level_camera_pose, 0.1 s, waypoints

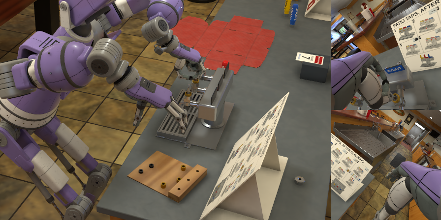R 18 788 1100, 13 99 3, 98 -12 -17, 96, tips 15 -12 123, 21 106 124, 4 106 125, -13 107 122. L 128 974 1622, 13 99 -1, -99 12 -7, 4, tips 18 -33 106, 19 -59 108, 6 -45 65, -10 -42 57. Base. Camera 1212, 2 56 83, 100 -4 0
R504697525513599503598488483096t500500500i500500500m500500500r500500500 L532744656513599499401512493004t500500500i500500500m500500500r500500500 B500500500

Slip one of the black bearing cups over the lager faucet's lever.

L538741677512599504411512457000t500498498i500503498
